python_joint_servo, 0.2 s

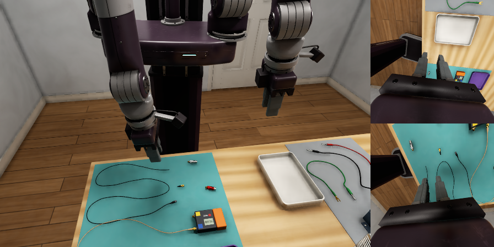R joints -23 47 18 95 24 25 88, 403 -5 114, -12 13 -98, 99 5 -12, 20. L joints 16 10 34 114 -16 28 -86, 317 293 219, -13 10 -99, 99 10 -12, 26. Torso joints 812. Camera 820 98 552, -78 -4 -62, -6 100 0
right.servo_j([-0.394, 0.823, 0.311, 1.664, 0.413, 0.440, 1.543])
right.gripper.move(0.020)
left.servo_j([0.280, 0.180, 0.592, 1.993, -0.282, 0.493, -1.502])
left.gripper.move(0.026)
torso.move(0.812)

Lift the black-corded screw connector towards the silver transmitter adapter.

right.servo_j([-0.536, 0.970, 0.242, 1.561, 0.044, 0.388, 1.958])
left.servo_j([0.312, 0.243, 0.573, 1.928, -0.145, 0.584, -1.315])
